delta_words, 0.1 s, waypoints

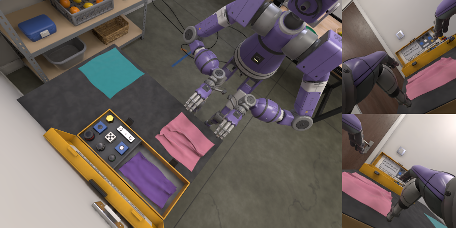R 279 776 404, -47 71 -53, -47 -71 -53, 96, tips 15 -12 123, 21 106 124, 4 107 125, -13 107 122. L 405 777 291, -48 70 -53, 47 71 52, 96, tips 15 12 123, 21 -104 125, 4 -106 125, -13 -107 122. Base. Camera 1663, 19 89 41, 98 -21 0

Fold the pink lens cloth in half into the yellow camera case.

R left 2 down 1 near 2 tipaway 0 close 1t500500500i500500500m500500499r500500500 L left 2 down 2 near 2 tipaway 0t500500500i500499500m500500500r500501500 B486500500
